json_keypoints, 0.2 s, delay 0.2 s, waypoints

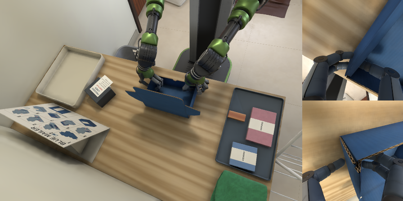R 519 -100 22, 24 37 -90, -8 93 36, 36, tips 0 -25 128, 12 29 130, -12 26 130. L 458 116 28, 0 12 -99, 51 -85 -11, 4, tips 0 12 126, 12 -6 132, -12 -13 126. Base. Camera 856 230 884, -28 -33 -90, -43 88 -19
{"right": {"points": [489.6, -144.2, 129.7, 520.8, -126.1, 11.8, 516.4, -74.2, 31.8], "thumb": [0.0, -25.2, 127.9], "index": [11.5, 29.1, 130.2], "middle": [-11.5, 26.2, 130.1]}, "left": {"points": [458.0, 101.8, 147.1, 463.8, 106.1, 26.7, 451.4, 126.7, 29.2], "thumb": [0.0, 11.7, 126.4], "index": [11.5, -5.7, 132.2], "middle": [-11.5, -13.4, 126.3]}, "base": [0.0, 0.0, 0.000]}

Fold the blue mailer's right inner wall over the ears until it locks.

{"right": {"points": [488.1, -141.7, 128.7, 520.1, -119.6, 14.0, 517.6, -88.1, 24.1], "thumb": [0.0, -18.5, 126.1], "index": [11.5, 24.1, 128.8], "middle": [-11.5, 18.6, 128.4]}, "left": {"points": [458.5, 102.0, 140.5, 462.3, 108.2, 20.3, 451.9, 125.2, 22.6], "thumb": [0.0, -1.3, 120.3], "index": [11.5, 18.2, 113.2], "middle": [-11.5, -9.7, 124.7]}, "base": [-0.1, 0.1, 0.000]}
